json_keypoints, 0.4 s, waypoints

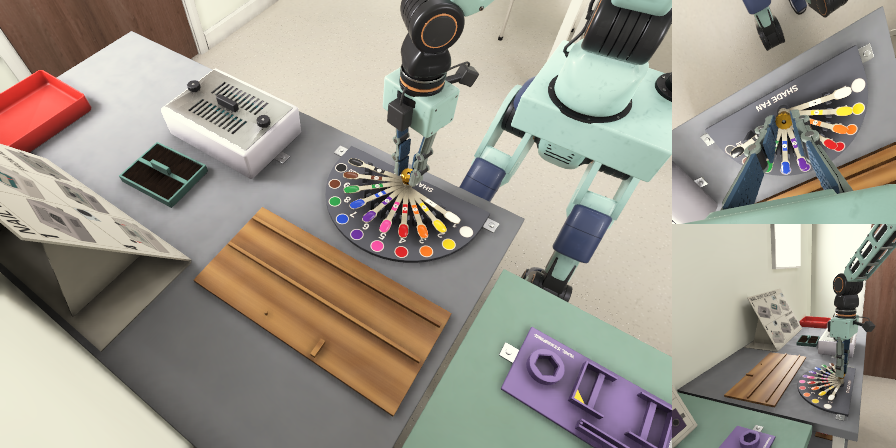R 365 -192 69, 0 1 -100, 23 97 1, 23. Base. Camera 860 30 667, -45 -35 -82, -59 81 -3
{"arm": {"points": [365.1, -193.0, 189.3, 360.3, -213.1, 69.2, 370.1, -171.2, 69.5]}, "base": [0.0, 0.0, 0.000]}

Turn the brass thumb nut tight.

{"arm": {"points": [365.1, -193.0, 191.3, 359.2, -218.1, 71.1, 371.3, -166.1, 71.5]}, "base": [0.0, 0.2, 0.000]}
